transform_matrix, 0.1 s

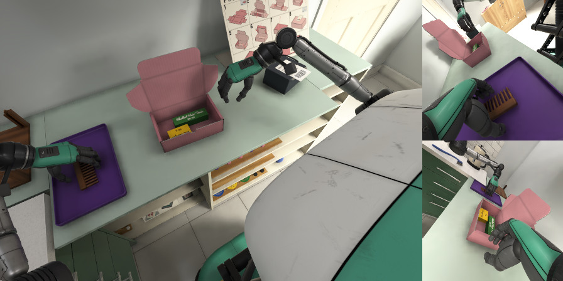R 524 -157 1003, 5 17 -99, 32 93 17, 26, tips 15 26 124, 21 68 125, 4 68 126, -12 68 122, -27 70 110. L 569 359 921, 0 -1 -100, -5 100 -1, 73, tips 15 -3 124, 21 -91 126, 4 -91 125, -13 -91 122, -27 -89 109. Base. Camera 144 133 1464, 49 -26 -83, -50 -86 -3
right matrix: -0.945 0.325 0.046 0.524 0.328 0.930 0.166 -0.157 0.011 0.172 -0.985 1.003; gripper: 0.026; thumb: 0.015 0.026 0.124; index: 0.021 0.068 0.125; middle: 0.004 0.068 0.126; ring: -0.012 0.068 0.122; little: -0.027 0.070 0.110
left matrix: -0.999 -0.046 0.000 0.569 -0.046 0.999 -0.007 0.359 0.000 -0.007 -1.000 0.921; gripper: 0.073; thumb: 0.015 -0.003 0.124; index: 0.021 -0.091 0.126; middle: 0.004 -0.091 0.125; ring: -0.013 -0.091 0.122; little: -0.027 -0.089 0.109
base: 0.000 0.000 0.000

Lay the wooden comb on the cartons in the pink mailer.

right index: 0.021 0.067 0.126
left matrix: -0.999 -0.046 0.004 0.570 -0.046 0.999 -0.006 0.359 -0.004 -0.007 -1.000 0.918; little: -0.027 -0.092 0.109
